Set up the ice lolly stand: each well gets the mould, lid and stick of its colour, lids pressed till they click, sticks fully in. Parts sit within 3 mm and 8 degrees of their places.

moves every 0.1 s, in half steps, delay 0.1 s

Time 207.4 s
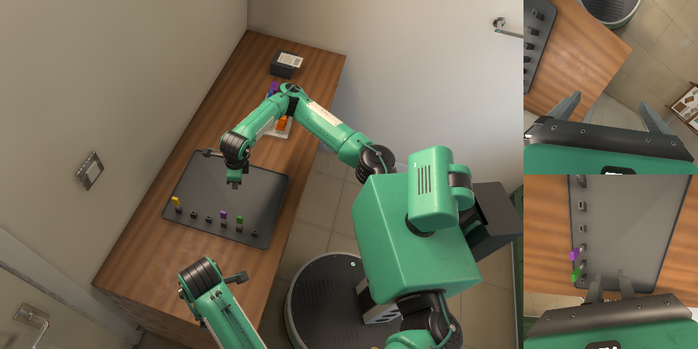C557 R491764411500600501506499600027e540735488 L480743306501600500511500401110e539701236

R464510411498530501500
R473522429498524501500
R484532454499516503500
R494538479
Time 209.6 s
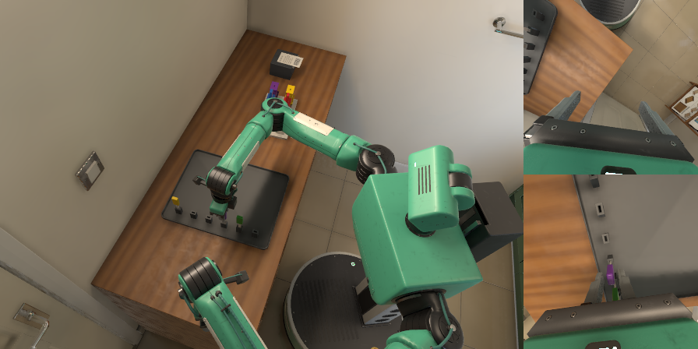C557 R483783393500600499531500595027e527740473 L480743306501600500511500401110e539700236

hold
hold
R504498498501500502473
R502498499
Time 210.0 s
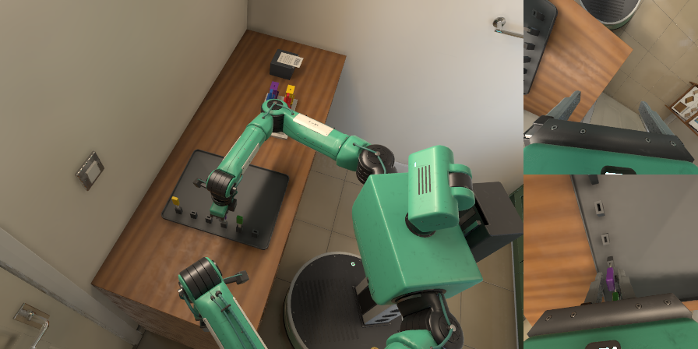C557 R483785393500600500531500595027e527741473 L480743306501600500511500401110e539700236

R502498499500500500500
hold
R502496499
R502484499
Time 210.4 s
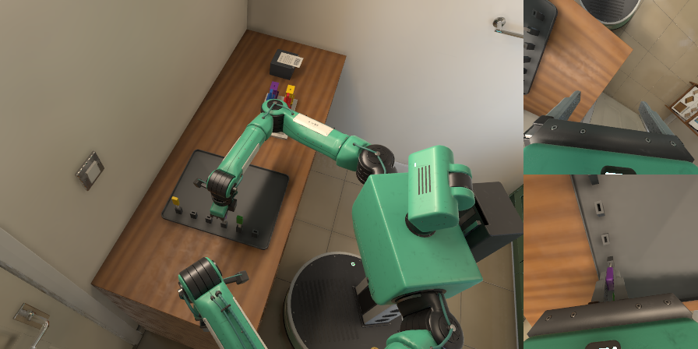C557 R483785393500600500531500595011e527741473 L480743306501600500511500401110e539700236

R502468499
R502450499
R503440501
R503456501
